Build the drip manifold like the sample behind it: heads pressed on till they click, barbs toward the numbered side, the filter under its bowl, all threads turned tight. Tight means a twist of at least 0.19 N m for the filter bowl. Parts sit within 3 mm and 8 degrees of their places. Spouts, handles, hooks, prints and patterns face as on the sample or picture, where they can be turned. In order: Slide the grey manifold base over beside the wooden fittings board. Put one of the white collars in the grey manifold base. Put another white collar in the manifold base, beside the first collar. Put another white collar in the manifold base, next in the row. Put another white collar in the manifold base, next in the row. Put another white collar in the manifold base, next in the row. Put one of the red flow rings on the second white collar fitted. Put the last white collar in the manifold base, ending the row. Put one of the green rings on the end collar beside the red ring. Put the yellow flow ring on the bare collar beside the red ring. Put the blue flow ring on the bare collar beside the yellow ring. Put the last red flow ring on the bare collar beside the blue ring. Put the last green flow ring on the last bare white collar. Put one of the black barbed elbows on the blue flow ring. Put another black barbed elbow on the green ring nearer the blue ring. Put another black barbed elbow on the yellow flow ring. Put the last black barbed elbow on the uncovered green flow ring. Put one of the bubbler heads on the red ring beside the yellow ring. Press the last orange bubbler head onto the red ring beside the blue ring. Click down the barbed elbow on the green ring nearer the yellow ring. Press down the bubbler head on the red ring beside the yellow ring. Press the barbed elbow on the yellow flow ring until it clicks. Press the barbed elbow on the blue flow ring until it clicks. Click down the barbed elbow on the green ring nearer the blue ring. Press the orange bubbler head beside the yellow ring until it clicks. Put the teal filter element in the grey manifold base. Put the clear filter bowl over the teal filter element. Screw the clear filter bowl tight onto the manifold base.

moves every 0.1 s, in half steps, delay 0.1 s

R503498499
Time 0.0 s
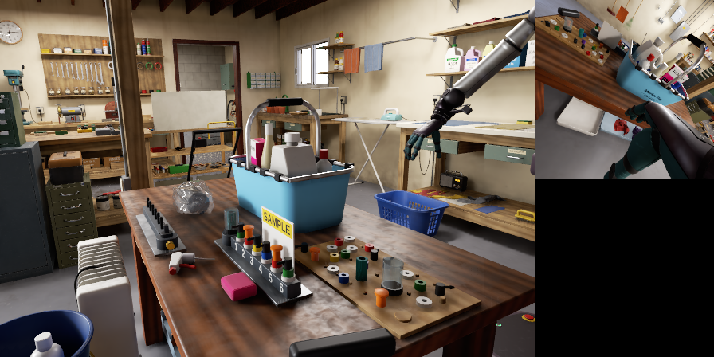C513 R646558580500600500403500475096t515488623i521606624m504606625r487607622l472604602e721444553

R501500498
R502500497498500499500
R502502489498500496500
R503502482496502495500
R504504473496502492500
R506506467494504488500
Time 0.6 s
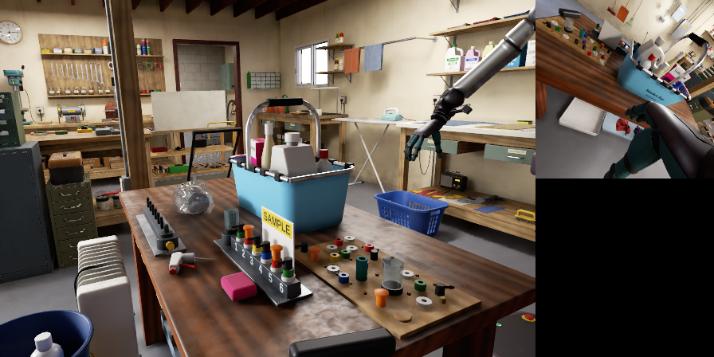C513 R646558579502600499403501475096t515488623i521606624m504606625r487607622l472604602e721444553

R507506461493504485500
R509508455493506483500e496498488
R511508449492506480500
R511510445493508478500
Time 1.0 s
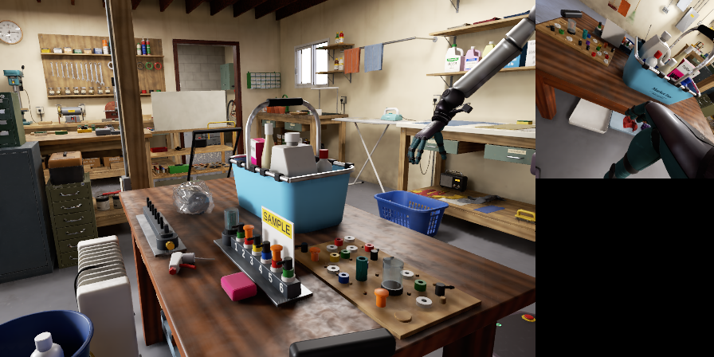C513 R647559572510599495403508477096t515488623i521606624m504606625r487607622l472604602e720444550

R515510443494510477500
R518510439495512475500e495498479
R520510439497514473500e498498479
R519510440499516473500e496498478
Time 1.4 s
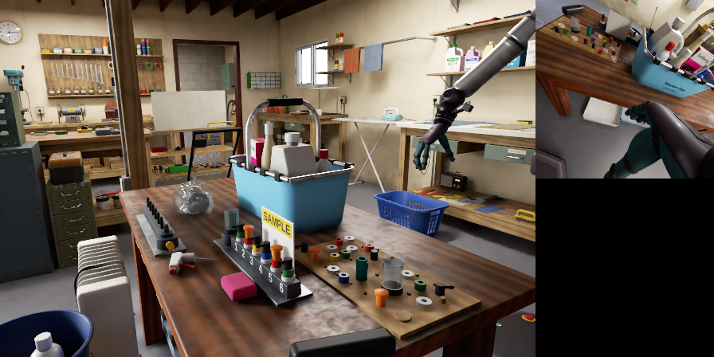C513 R650561562523597490404521482096t515488623i521606624m504606625r487607622l472604602e719443547

R519510440503518475500e495496472
R521510442505520475500e496496471
R521508444509522477500e497496469
R519508448513524477500e497496469
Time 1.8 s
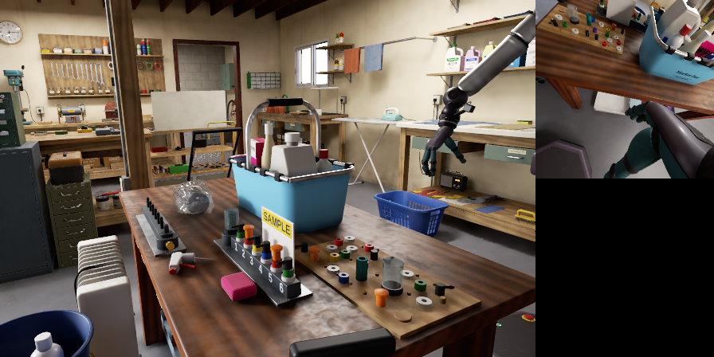C513 R653563552536592488407535492096t515488623i521606624m504606625r487607622l472604602e718443543

R517506451515526481500e500496468
R515504454517526485500e501498467
R512502457520526489500e503498468
R508500460522526493500e504496469
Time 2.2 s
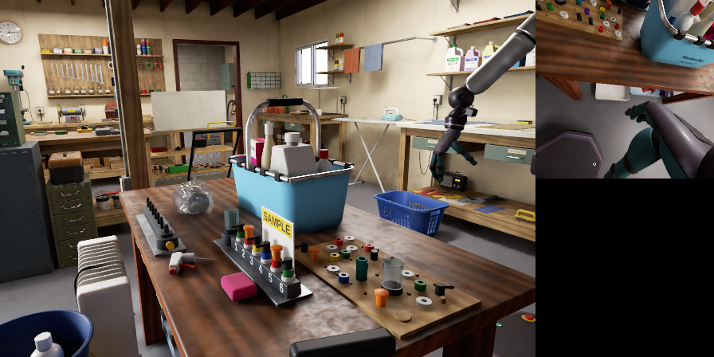C513 R657564543546588489412546508096t515488623i521606624m504606625r487607622l472604602e718442537

R504498462523528499500e506496470
R499498463522528503500e506496470
R495496465523526509500e508498471
R491494464520524514500e509498472
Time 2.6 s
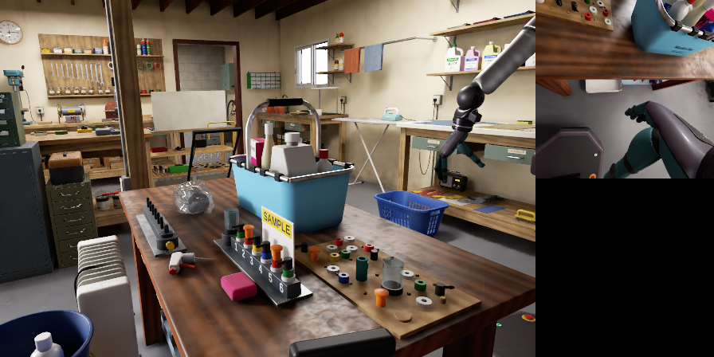C513 R657564536546588494416546528096t515488623i521606624m504606625r487607622l472604602e719442532

R488490465519522518500e513498475
R486488464517522521500e511496476
R485486465514520522500e511498476
R483486464512518525500e512498479
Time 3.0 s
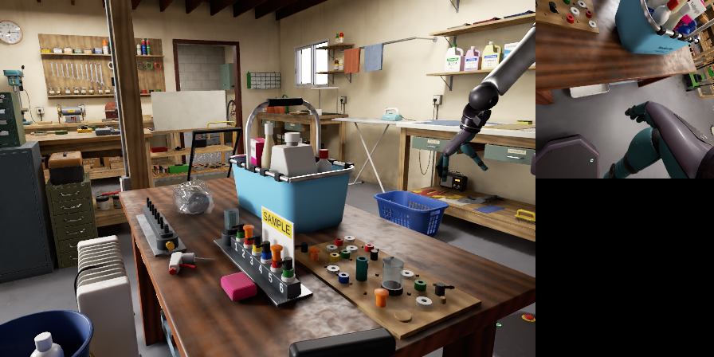C513 R655563531537593499417534544096t515488623i521606624m504606625r487607622l472604602e721441527

R481486465509516526500
R482484463506514526500
R481484465503512527500
R483482464502510526500
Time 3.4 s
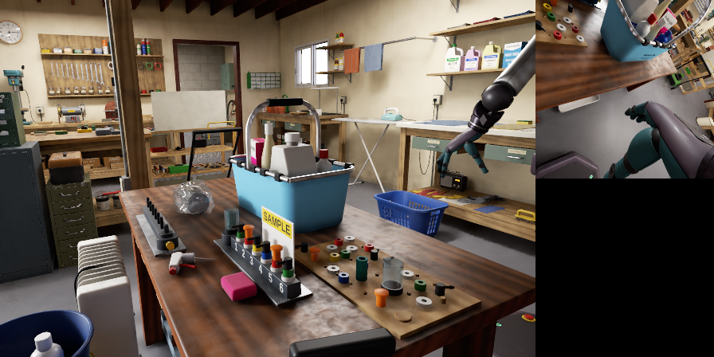C513 R651561524523597502418519554096t515488623i521606624m504606625r487607622l472604602e723441524

R484484467501508523500
R487484469498508520500
R488486472497506518500
R491488477497504515500
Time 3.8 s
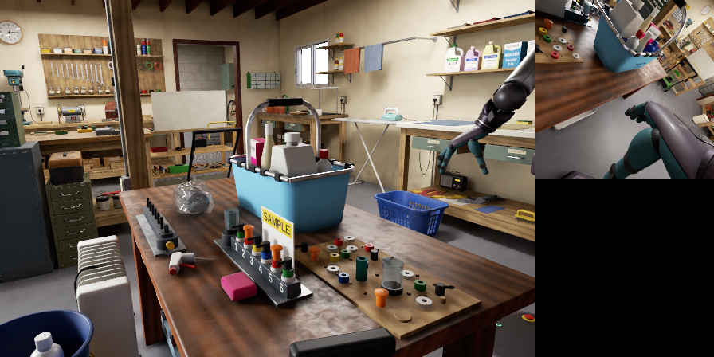C513 R648559518510600502419507559096t515488623i521606624m504606625r487607622l472604602e725441521

R493490483498502513500
R495492487498502511500
hold
R501498496
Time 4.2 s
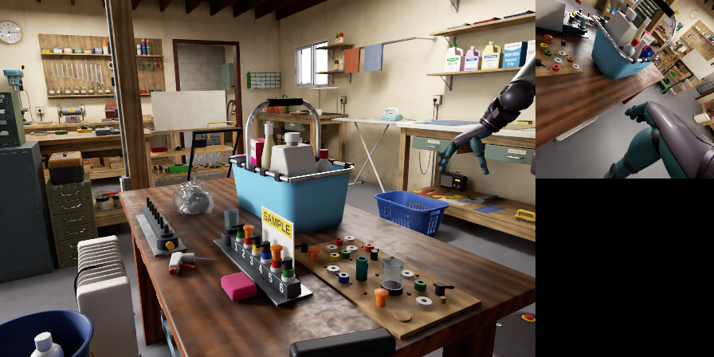C513 R646557514501600500420501560096t515488623i521606624m504606625r487607622l472604602e726440520

hold
R502498501
hold
hold
hold
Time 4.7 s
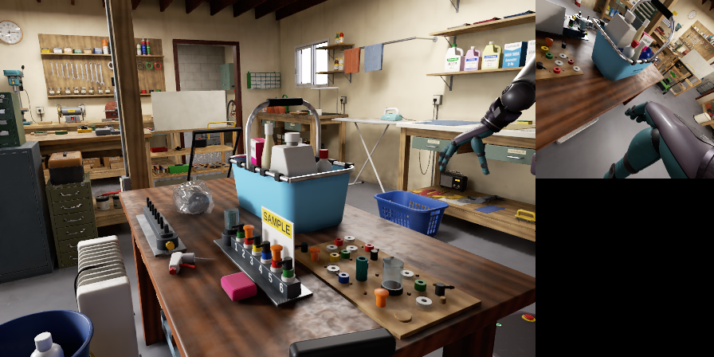C513 R645557514500600500420500560096t515488623i521606624m504606625r487607622l472604602e726440520

hold
hold
hold
R502498504
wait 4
B501497500
B502493500
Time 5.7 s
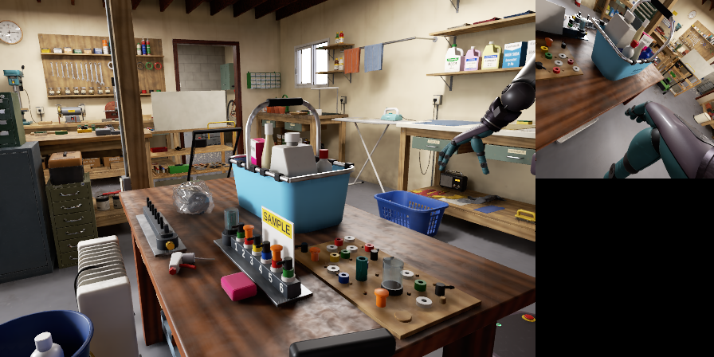C513 R645556514500600500420500560096t515488623i521606624m504606625r487607622l472604602e726440520

B503489500
B503485500
B504482500
B506478500
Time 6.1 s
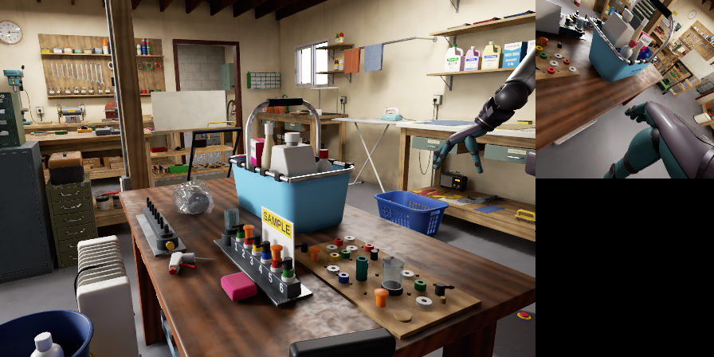C513 R643556519500600500420500560096t515488623i521606624m504606625r487607622l472604602e724440524

B507474500
B508470500
B508467500
B509464500
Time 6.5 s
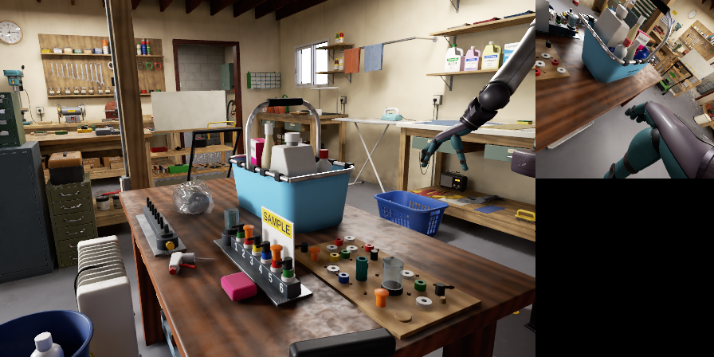C513 R637556530500600500420500560096t515488623i521606624m504606625r487607622l472604602e719440534

B510461500
B511457500
B511454500
B512451500
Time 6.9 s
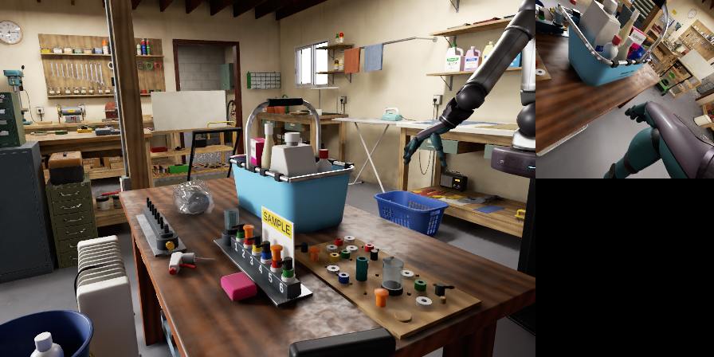C513 R629556543500600500420500560096t515488623i521606624m504606625r487607622l472604602e710440550

B513448500
B514446500
B514443500
B515441500
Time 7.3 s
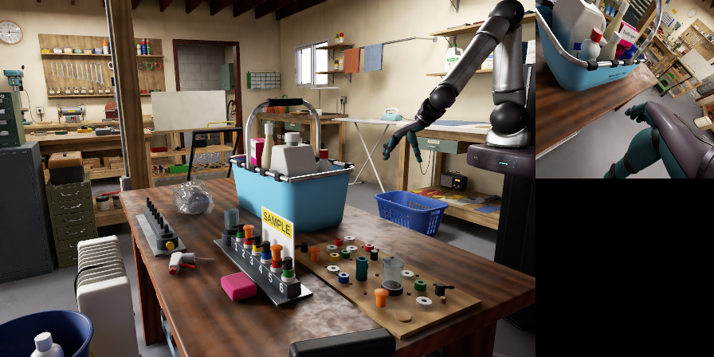C513 R616556567500600500420500560096t515488623i521606624m504606625r487607622l472604602e699440570

B516439500
B516437500
B516435500
B517433500
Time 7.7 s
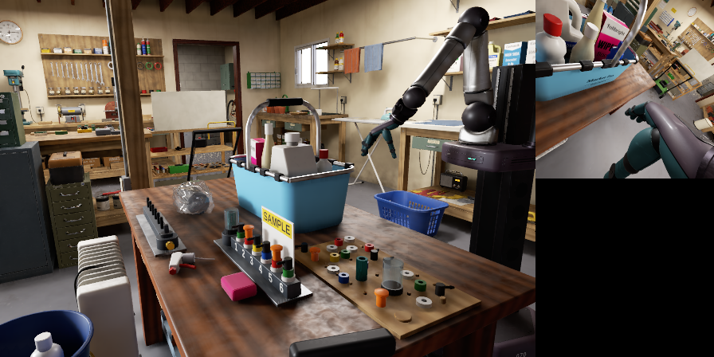C513 R603556591500600500420500560096t515488623i521606624m504606625r487607622l472604602e686440594

B518431500
B518430500
B518430500
B518429500
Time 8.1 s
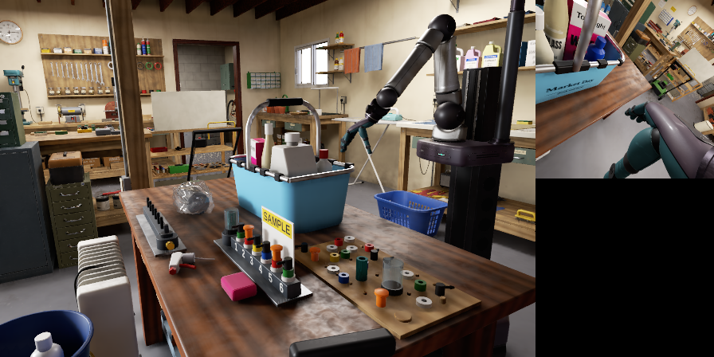C513 R587556619501600500420500560096t515488623i521606624m504606625r487607622l472604602e670440622

B518428500
B518427500
B518427500
B518427500
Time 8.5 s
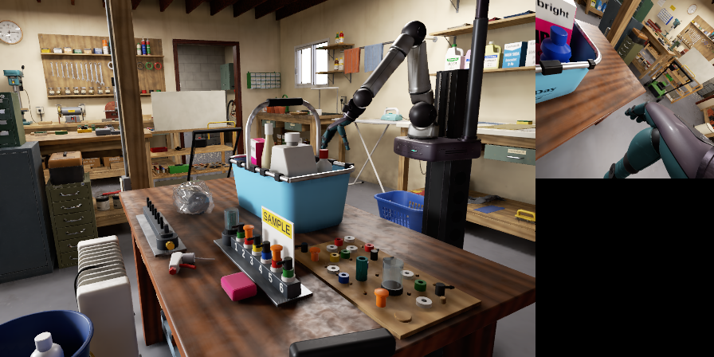C513 R572556648500600500420500560096t515488623i521606624m504606625r487607622l472604602e655440650

B518428500
B518428500
B518429500
B518430500
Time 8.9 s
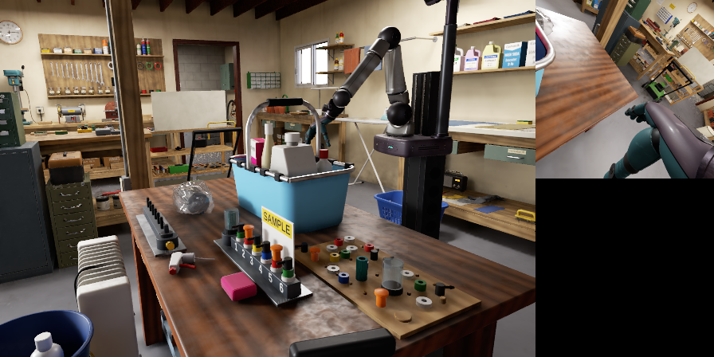C513 R556556677500600500420500560096t515488623i521606624m504606625r487607622l472604602e639440679

B518431500
B518431501
B517433501
B517435500
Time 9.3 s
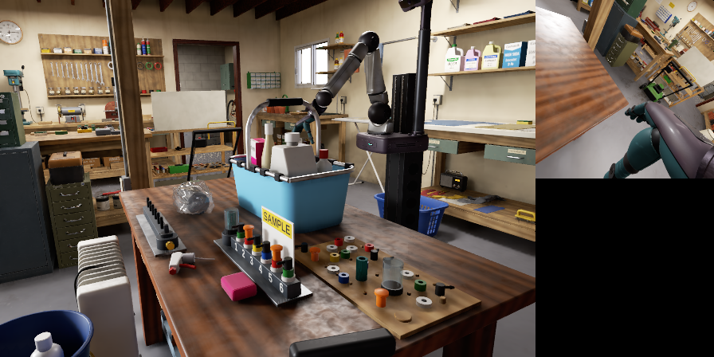C513 R542556701500600500420500560096t515488623i521606624m504606625r487607622l472604602e623440707

B516436499
B515438500
B515441500
B514443500
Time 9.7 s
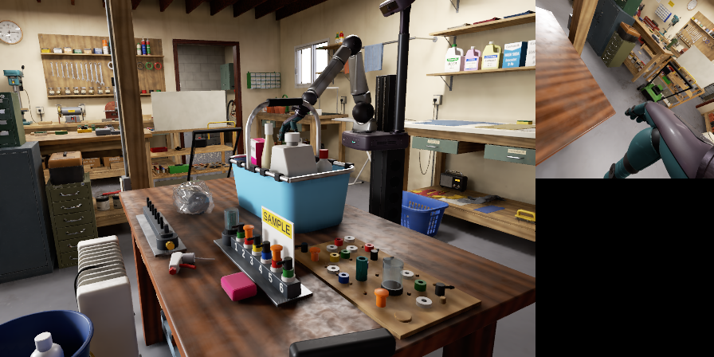C513 R527556730501600500420501560096t515488623i521606624m504606625r487607622l472604602e609440733

B514445500
B513448500
B512451500
B512454500
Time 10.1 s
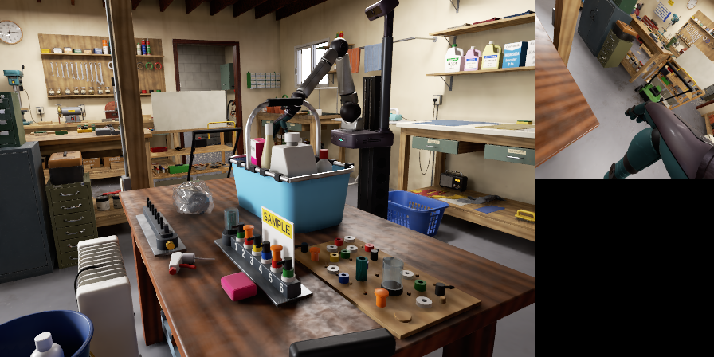C513 R515556751501600500420501560096t515488623i521606624m504606625r487607622l472604602e597440755

B511457500
B510461500
B509464500
B509467500
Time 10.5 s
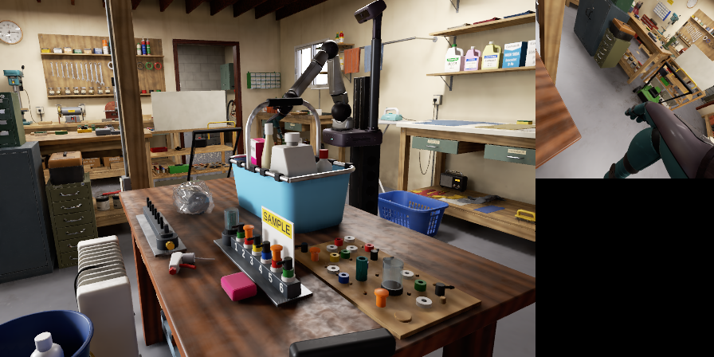C513 R507556766501600500420501560096t515488623i521606624m504606625r487607622l472604602e588440772

B508470500
B507474500
B505478500
B504482500
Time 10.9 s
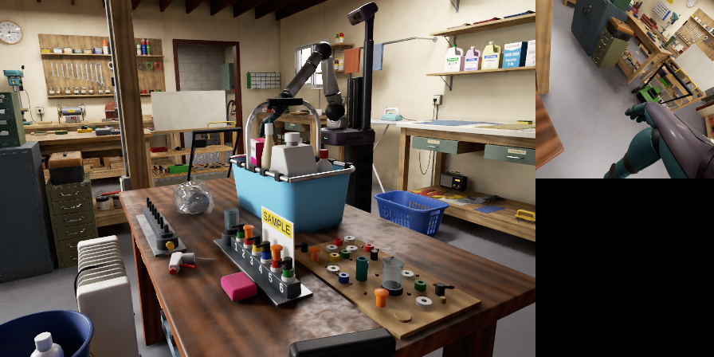C513 R499556779501600500420501560096t515488623i521606624m504606625r487607622l472604602e581440784

B504486500
B503489500
B502493500
B501497500
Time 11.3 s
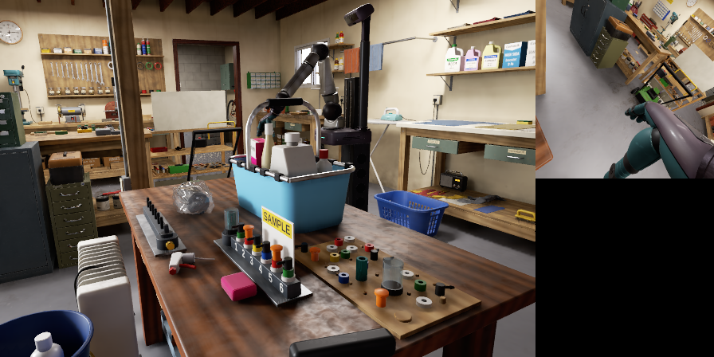C513 R496556784501600500420501560096t515488623i521606624m504606625r487607622l472604602e578440790

B500497504
B500492511
B500484521
B501476530
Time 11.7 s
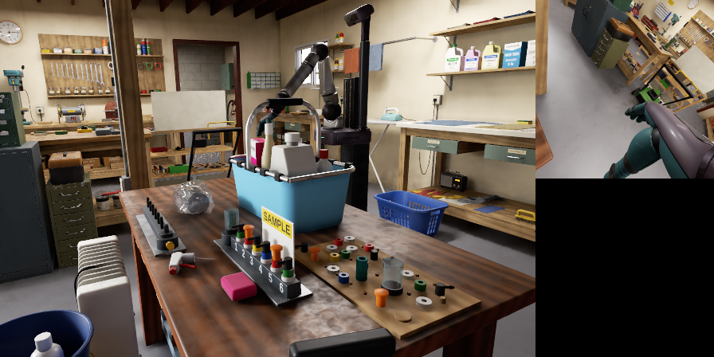C513 R496556784500600500419500559096t515488623i521606624m504606625r487607622l472604602e577440792

B502470539
B502464547
B503459554
B504454561
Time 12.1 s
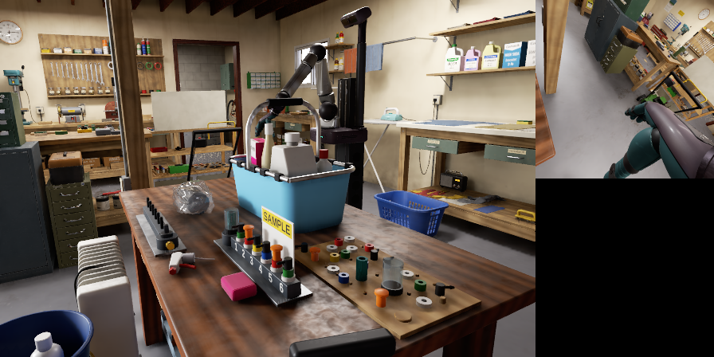C513 R495556783501600500412500548096t515488623i521606624m504606625r487607622l472604602e575440800

B504450566
B505446571
B505443575
B506441578
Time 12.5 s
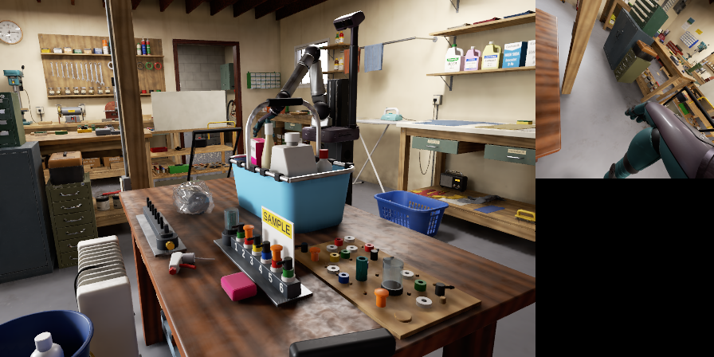C513 R494556780500600500404500528096t515488623i521606624m504606625r487607622l472604602e569440813

B506440580
B506440580
B505441579
B505442578
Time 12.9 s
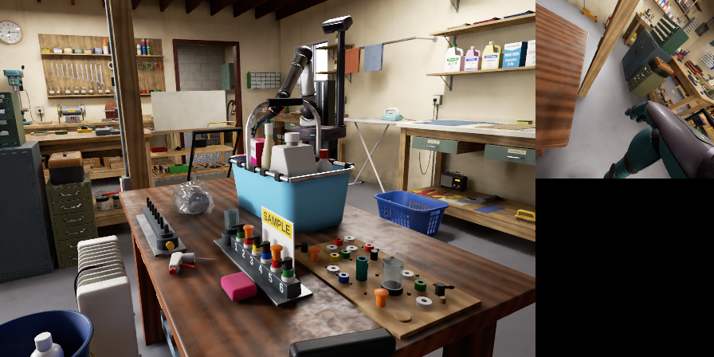C513 R493556777500600500400500504096t515488623i521606624m504606625r487607622l472604602e558440827

B505443575
B505446571
B505450566
B504455561
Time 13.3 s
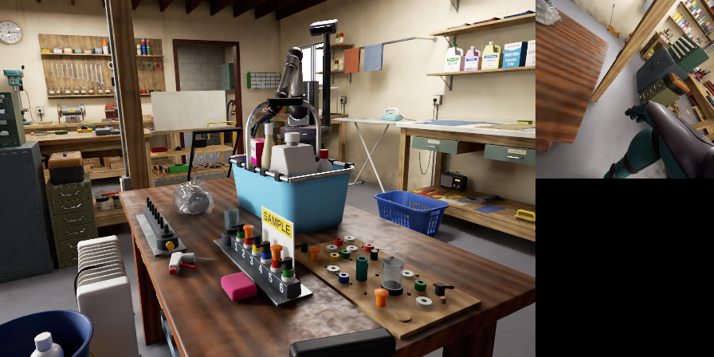C513 R493556774500600500402500482096t515488623i521606624m504606625r487607622l472604602e545440837

B503460554
B502465546
B501471538
B501478530
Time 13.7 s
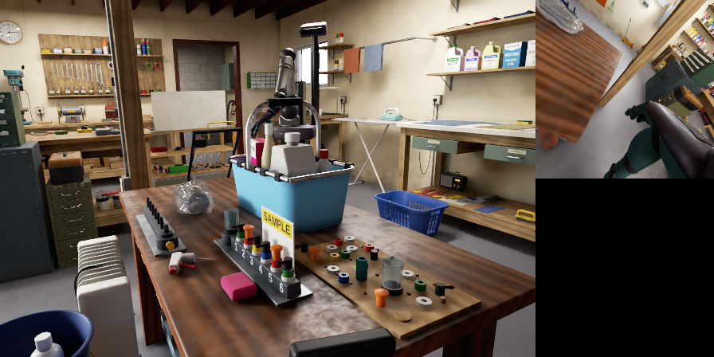C513 R493556772500600500406501467096t515488623i521606624m504606625r487607622l472604602e534440842

B501485521
B500491511
hold
hold
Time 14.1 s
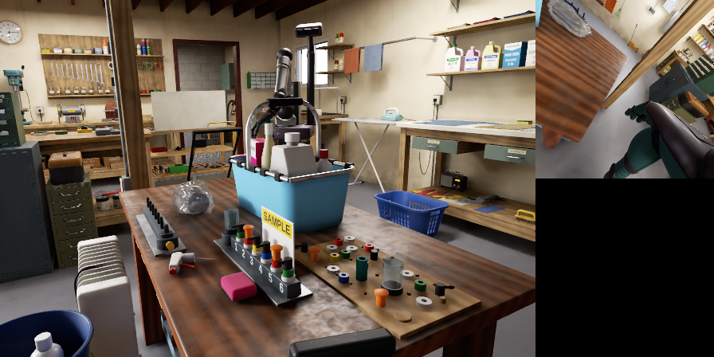C513 R493556771500600500408501461096t515488623i521606624m504606625r487607622l472604602e529440844

hold
hold
hold
hold
B502498500
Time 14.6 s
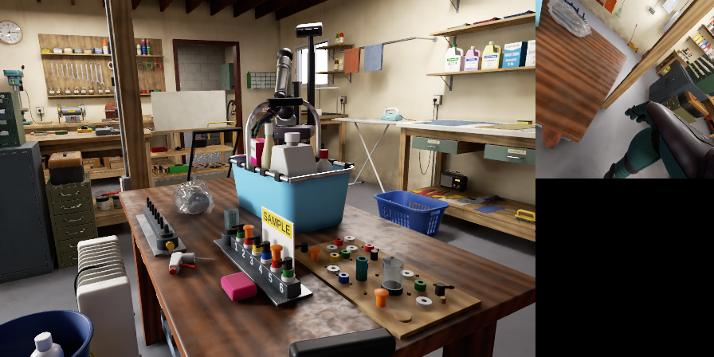C513 R494556771500600500408500462096t515488623i521606624m504606625r487607622l472604602e529440844

B506494501
B511489501
B515484502
B519480502
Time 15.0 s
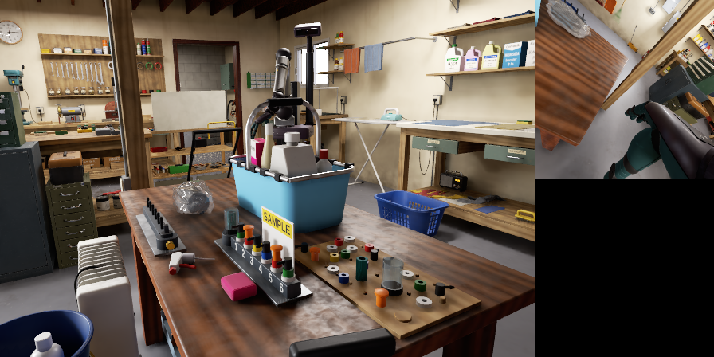C513 R491556769500600500408500461096t515488623i521606624m504606625r487607622l472604602e526440842

B524476503
B528472503
B531468504
B535465504
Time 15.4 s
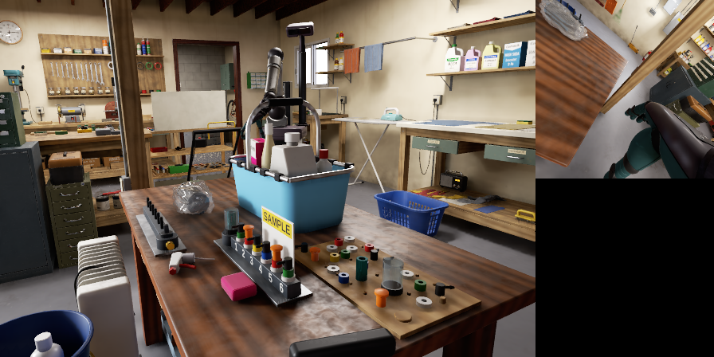C513 R477556761500600500408500460096t515488623i521606624m504606625r487607622l472604602e514440835

B538461505
B541458505
B543456505
B545454505
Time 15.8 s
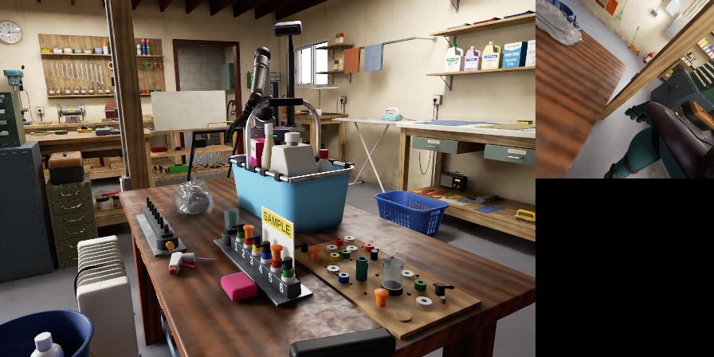C513 R458556748500600500409500459096t515488623i521606624m504606625r487607622l472604602e494440824

B547452506
B549450506
B550449506
B551449506
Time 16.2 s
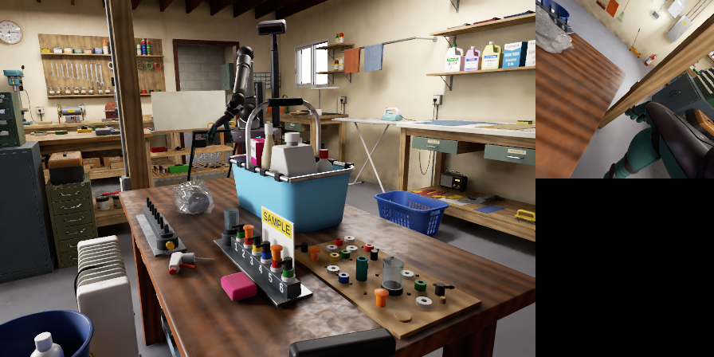C513 R434556732500600500409500458096t515488623i521606624m504606625r487607622l472604602e469440809

B551449506
B550449506
B549449506
B549450506
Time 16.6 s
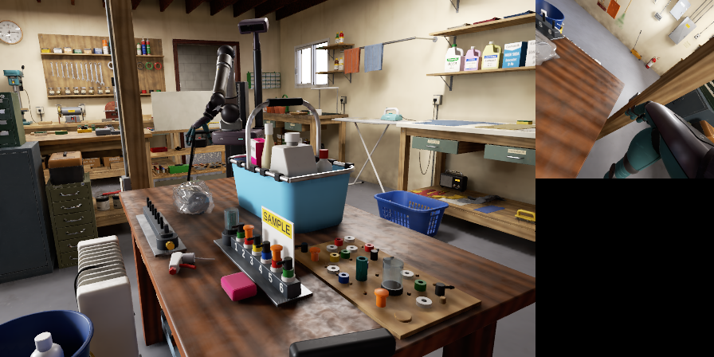C513 R409556714500600500410501456096t515488623i521606624m504606625r487607622l472604602e443440792

B548452506
B545454506
B543456505
B541459504
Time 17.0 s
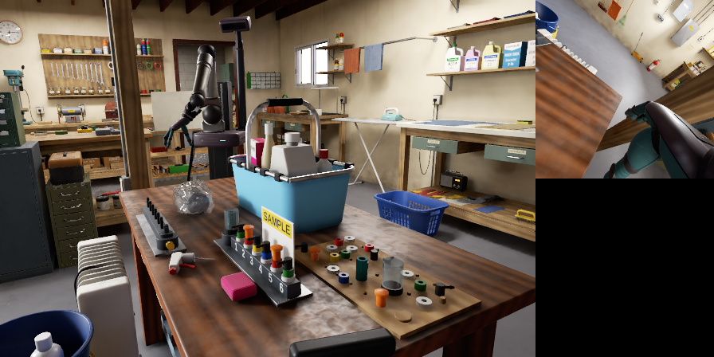C513 R386556698500600500411501454096t515488623i521606624m504606625r487607622l472604602e418440776

B538462504
B534465504
B531468504
B527472504
